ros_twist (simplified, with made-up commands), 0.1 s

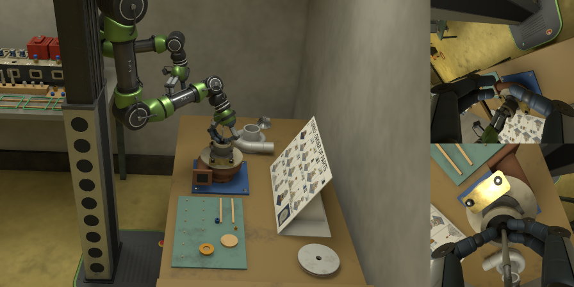R 413 -33 168, -3 1 -100, -87 50 3, 15, tips 0 -16 129, 12 16 131, -12 16 130. L 212 134 263, -15 -57 -81, 50 66 -56, 21, tips 0 19 129, 12 -18 131, -12 -19 130. Base. Camera 342 -1667 1184, 2 85 -53, 100 0 4

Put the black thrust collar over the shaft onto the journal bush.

right_twist: {linear: {x: 0.000, y: 0.000, z: 0.000}, angular: {x: 0.00, y: 0.00, z: 0.00}}
right_gripper: {position: 0.012}
right_thumb: {thumb_x: 0.000, thumb_y: 0.000, thumb_z: 0.000}
right_index: {index_x: 0.000, index_y: 0.000, index_z: 0.000}
right_middle: {middle_x: 0.000, middle_y: 0.000, middle_z: 0.000}
left_twist: {linear: {x: 0.000, y: 0.000, z: 0.000}, angular: {x: 0.00, y: 0.00, z: 0.00}}
left_gripper: {position: 0.021}
left_thumb: {thumb_x: 0.000, thumb_y: 0.000, thumb_z: 0.000}
left_index: {index_x: 0.000, index_y: 0.000, index_z: 0.000}
left_middle: {middle_x: 0.000, middle_y: 0.000, middle_z: 0.000}
cmd_vel: {linear: {x: 0.000, y: 0.000}, angular: {z: 0.00}}
